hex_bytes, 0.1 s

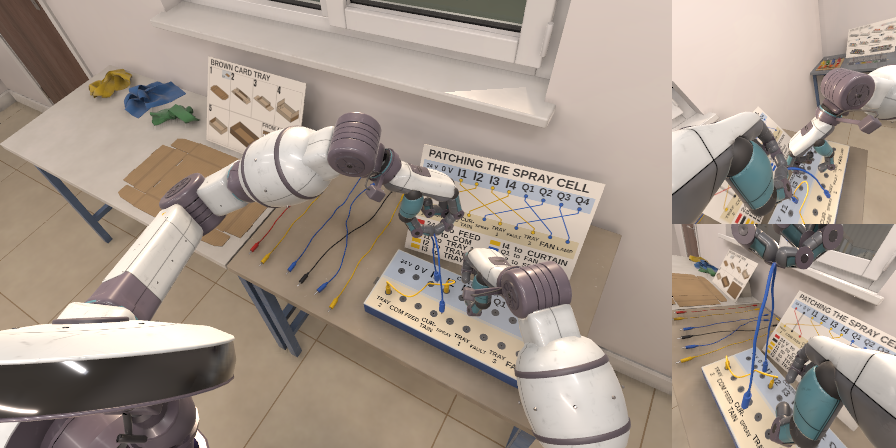R 162 900 491, -25 97 0, 5 1 100, 19, tips 24 30 133, 25 85 135, 9 54 93. L 90 730 533, 6 97 -23, -97 0 -26, 0, tips 24 -49 134, 28 -65 136, 9 -56 79. Base. Camera 1084, -11 78 62, 99 14 0

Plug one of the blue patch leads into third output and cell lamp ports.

800800800800800800D65800800800800800800800800800800800800800800800FFC80080D80D8007E780C800803812800800800
